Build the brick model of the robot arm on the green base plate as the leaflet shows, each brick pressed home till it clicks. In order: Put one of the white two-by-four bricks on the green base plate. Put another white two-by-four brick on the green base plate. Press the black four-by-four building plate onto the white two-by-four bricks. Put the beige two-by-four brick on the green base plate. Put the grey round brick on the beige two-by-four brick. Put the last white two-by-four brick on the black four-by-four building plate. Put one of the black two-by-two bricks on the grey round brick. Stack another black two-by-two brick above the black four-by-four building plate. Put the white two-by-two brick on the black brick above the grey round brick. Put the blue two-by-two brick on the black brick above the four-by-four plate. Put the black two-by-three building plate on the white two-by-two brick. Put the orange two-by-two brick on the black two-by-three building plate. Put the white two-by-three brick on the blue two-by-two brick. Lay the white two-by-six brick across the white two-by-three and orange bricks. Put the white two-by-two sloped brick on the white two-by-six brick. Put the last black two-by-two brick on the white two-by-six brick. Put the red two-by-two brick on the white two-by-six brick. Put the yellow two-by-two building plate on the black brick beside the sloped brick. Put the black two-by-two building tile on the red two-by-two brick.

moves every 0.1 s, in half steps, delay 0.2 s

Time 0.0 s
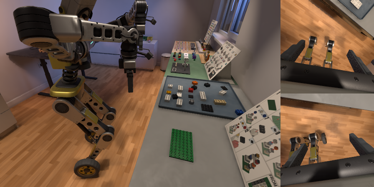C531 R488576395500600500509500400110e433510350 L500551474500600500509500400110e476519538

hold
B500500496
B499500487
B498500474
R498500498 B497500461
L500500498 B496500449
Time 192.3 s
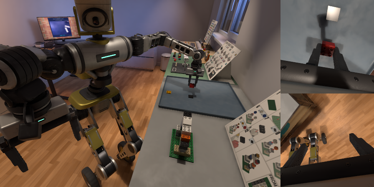C531 R446576307500600500429500429110e376511320 L593616473500600500405500532031e537545514

L486456465
L475452436
L464462411500498500500
L461468400
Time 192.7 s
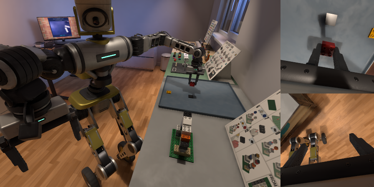C531 R446576307500600500429500429110e376511320 L590609465500600500405500532031e538544514

L459470398
L459472398
L459472398
L461472398
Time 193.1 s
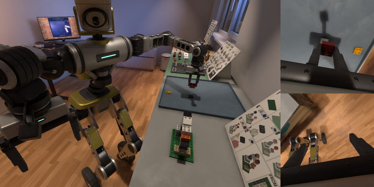C531 R446576307500600500429500429110e376511320 L582602443501600500405501531031e546544506

Re498500500 L461472398500498502500e553488430
L459472398
L461470398
L459472398
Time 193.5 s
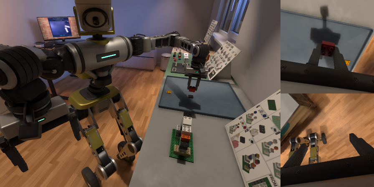C531 R446576307500600500429500429110e376511320 L573596421500600501405500530031e558542491

L459472398498498500500
L460472396
L460474396e521476395
L460478396
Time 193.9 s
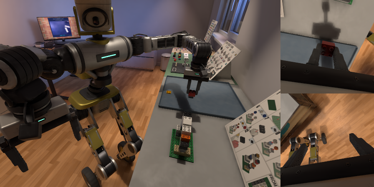C531 R446576307500600500429500429110e376511320 L564590399500600500404500530031e566539471

L459480398
L459486398500498500500
L458488396
L458492394e478490392
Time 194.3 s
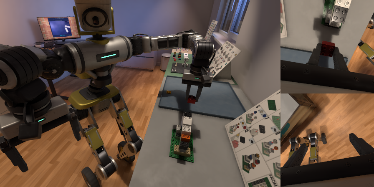C531 R446576307500600500429500429110e376511320 L556586376500600501404500529031e567535447

L458498396e471492399
L464512407e468500411
L471526423e470510429
L485534453e481514458
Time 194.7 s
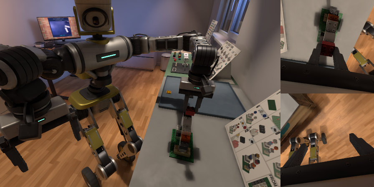C531 R446576307500600500429500429110e376511320 L547586354500600501404499529031e562534424

L494534483
L500522498
hold
hold
